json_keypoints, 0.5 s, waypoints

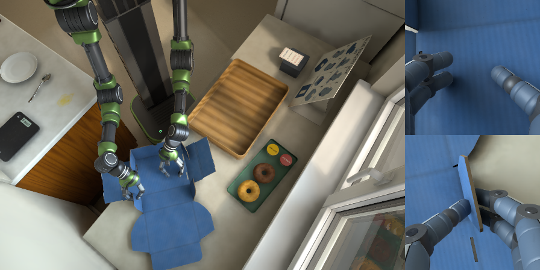R 645 -440 869, 47 -26 -84, -48 -88 0, 0, tips 0 -9 146, 12 7 146, -12 7 147. L 640 -236 823, 60 -24 -76, -50 -86 -12, 40, tips 0 29 146, 12 -28 146, -12 -28 146. Base. Camera 999 -258 2120, -32 18 -93, 56 83 -3
{"right": {"points": [588.1, -408.4, 970.1, 649.8, -431.2, 869.3, 640.2, -448.7, 869.4], "thumb": [0.0, -8.9, 145.7], "index": [11.5, 7.2, 146.4], "middle": [-11.5, 7.4, 147.3]}, "left": {"points": [567.5, -206.3, 913.7, 625.2, -261.2, 819.2, 654.8, -210.1, 826.3], "thumb": [0.0, 28.6, 145.6], "index": [11.5, -28.1, 146.4], "middle": [-11.5, -28.0, 146.2]}, "base": [0.0, 0.0, 0.000]}

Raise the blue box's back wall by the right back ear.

{"right": {"points": [581.1, -394.3, 969.1, 641.7, -419.2, 868.1, 631.5, -436.4, 868.2], "thumb": [0.0, 12.6, 133.8], "index": [11.5, -6.8, 139.3], "middle": [-11.5, -10.6, 138.3]}, "left": {"points": [566.2, -207.3, 904.7, 621.3, -263.9, 808.1, 655.3, -205.3, 817.3], "thumb": [0.0, 38.6, 146.6], "index": [11.5, -28.7, 146.5], "middle": [-11.5, -26.8, 146.8]}, "base": [0.3, 0.0, 0.000]}
